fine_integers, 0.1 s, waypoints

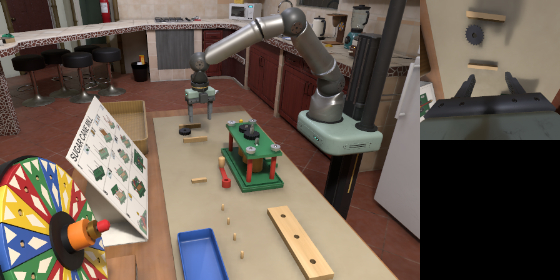R 633 35 115, 0 0 -100, -98 -18 0, 68. Base. Camera 854 1173 592, -20 -87 -45, -98 22 1
63262,3540,11538,24147,-20063,-17,6842,0,0,0

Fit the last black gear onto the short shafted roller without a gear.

68498,-5081,7276,24047,-20124,38,7142,-19,-25,0
